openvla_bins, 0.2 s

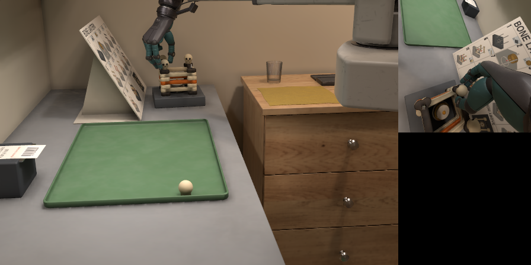R -109 -219 1598, 16 87 47, -69 44 -57, 34, tips 15 23 122, 24 72 123, 6 72 123, -9 32 78, -19 32 70. Base. Camera 431, -2 -95 -31

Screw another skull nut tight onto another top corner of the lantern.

128 128 128 126 42 98 93 128 128 128 128 128 128 128 128 128 128 128 128 128 128 128 128 128 128
